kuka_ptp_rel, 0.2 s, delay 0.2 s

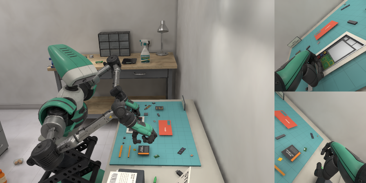R joints 95 80 -55 107 86 -79 16, 539 -358 138, 0 0 -100, 98 18 0, 16, tips 17 25 106, 17 69 107, 6 43 74, -10 40 66, -22 39 60. L joints 137 44 -117 137 64 -72 98, 449 75 10, 1 -2 -100, -100 1 -1, 0, tips 17 -40 105, 19 -51 106, 6 -45 63, -10 -41 57, -22 -41 52. Torso joints 136. Base. Camera 583 -1165 752, -8 91 -40, 100 6 -4

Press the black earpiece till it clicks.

R: PTP_REL {A1 -0.04, A2 -0.16, A3 -0.07, A4 -0.17, A5 -0.09, A6 0.02, A7 -0.04}
R: GRIP(15.9)
L: PTP_REL {A1 -0.11, A2 -0.04, A3 -0.07, A4 -0.17, A5 -0.05, A6 0.11, A7 -0.08}
